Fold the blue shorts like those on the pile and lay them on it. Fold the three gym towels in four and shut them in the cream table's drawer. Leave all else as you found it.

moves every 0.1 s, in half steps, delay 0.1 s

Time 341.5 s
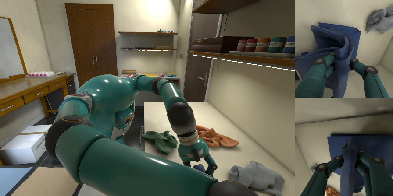C521 R546597277537592509407538498003t500499645i512522645m488517649e459546310 L545597326537591483593462502004t500512646i512491648m488491647e518545410

L500500500
hold
R496496500501500502500 L496496500499500503500
R487488501500500507500 L488488500500500507500
R481482499500500512500 L482482501499500510500
R478482499500500512500 L479482500500500512500
R481482499500500512500 L481482499500500512500
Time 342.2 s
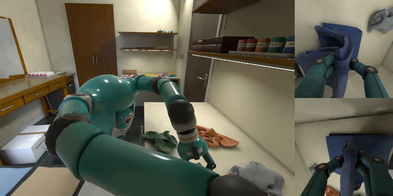C521 R544595278534594509406534498003t500499645i512522645m488517649e460544310 L543596326534592483594466501004t500512646i512491648m488491647e518544410

R481482499500500512500 L480482498500500512500
R481482499500500512500 L481480499500500512500
R479482500500500512500 L479482500500500512500
R480482502500498512500 L479482500499500510500
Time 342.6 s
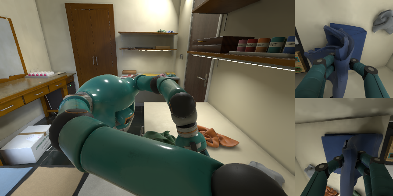C521 R539591277526596509403526499003t500499645i512522645m488517649e461542312 L539592325526595483597474501003t500512646i512491648m488491647e515543410

R481482499500498512500 L479482500499500510500
R481482499500500512500 L479484500500498512500
R477486500499500514500 L478486499501498513500
R474488499499500514500 L476486498499500514500
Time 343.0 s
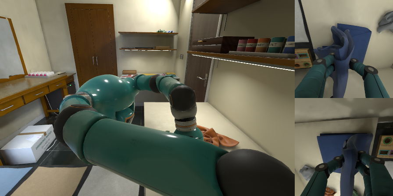C521 R534587277517598509401517498003t500499645i512522645m488517649e463540313 L533588326517597483599483502003t500512646i512491648m488491647e514542409

R474486499499500514500 L474488499499500514500
R475486501500500516500 L477486500500500516500
R478488501500500516500 L475488501500500516500
R474488499499500514500 L473488502499500514500
